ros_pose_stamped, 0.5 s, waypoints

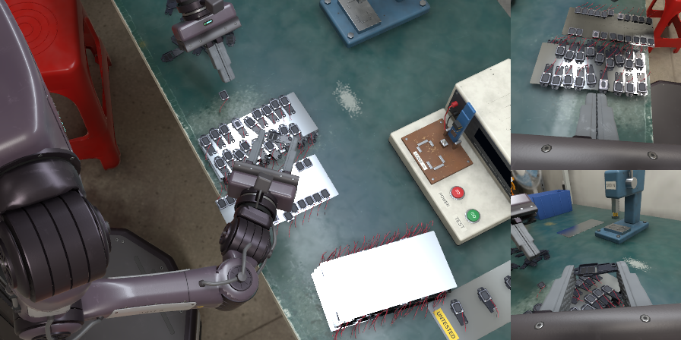R 463 -36 124, 67 72 -17, 73 -68 0, 46. L 453 140 94, 4 -73 -69, -100 -6 0, 0. Camera 124 -583 1437, 20 36 -91, 89 -46 1
right_pose: {position: {x: 0.4631, y: -0.0364, z: 0.1237}, orientation: {x: -0.702, y: -0.306, z: -0.590, w: 0.257}}
right_gripper: {position: 0.0464}
left_pose: {position: {x: 0.4532, y: 0.1402, z: 0.0936}, orientation: {x: 0.667, y: -0.631, z: 0.288, w: 0.272}}
left_gripper: {position: 0.0000}

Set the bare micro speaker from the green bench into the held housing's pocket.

right_pose: {position: {x: 0.4628, y: -0.0364, z: 0.1238}, orientation: {x: -0.702, y: -0.305, z: -0.590, w: 0.257}}
right_gripper: {position: 0.0368}
left_pose: {position: {x: 0.4505, y: 0.1493, z: 0.0517}, orientation: {x: 0.652, y: -0.646, z: 0.281, w: 0.281}}
left_gripper: {position: 0.0370}
